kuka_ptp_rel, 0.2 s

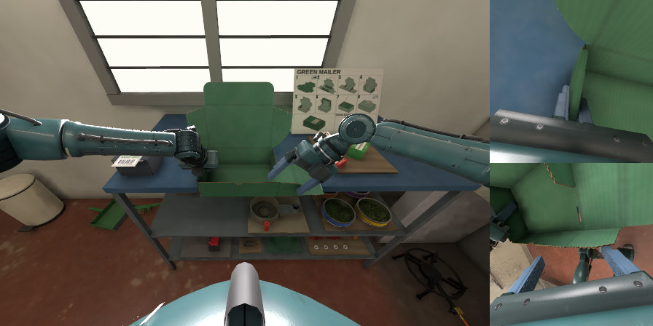R joints 85 55 -85 109 108 -63 50, 435 -119 904, 1 57 -82, 0 -82 -57, 100. L joints 99 34 -113 103 59 -61 81, 558 138 848, 54 0 -84, 0 -100 0, 9. Torso joints 311. Base. Head 0 40. Camera 112 0 1249, 77 0 -64, 0 -100 0

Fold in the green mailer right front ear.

R: PTP_REL {A1 -0.59, A2 -4.29, A3 0.56, A4 -7.38, A5 0.73, A6 -1.26, A7 -3.21}
L: GRIP(7.9)
